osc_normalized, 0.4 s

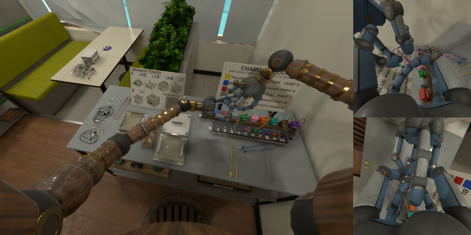R 624 -330 297, 4 30 -95, 79 -59 -15, 40, tips 0 -29 179, 29 0 179, 0 30 179, -30 0 179. L 625 -327 256, -10 -100 0, -100 10 0, 0, tips 0 8 162, 115 0 177, 0 -9 163, -115 0 177. Base. Head 0 54. Camera 111 -4 885, 58 0 -81, 0 -100 0

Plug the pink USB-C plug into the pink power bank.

[0.004, 0.027, -0.082, 0.016, -0.009, 0.001, 0.75, 0.000, 0.039, 0.000, -0.046, 0.000, 0.002, 0.000, -0.043, 0.001, 0.036, 0.000, 0.001, 0.000, 0.000, 0.000, 0.000, 0.000, 0.000, 1.00, 0.000, 0.000, 0.000, 0.000, 0.000, 0.000, 0.000, 0.000, 0.000, 0.000, 0.000, 0.000, 0.000, 0.000, 0.000, 0.000, 0.000]
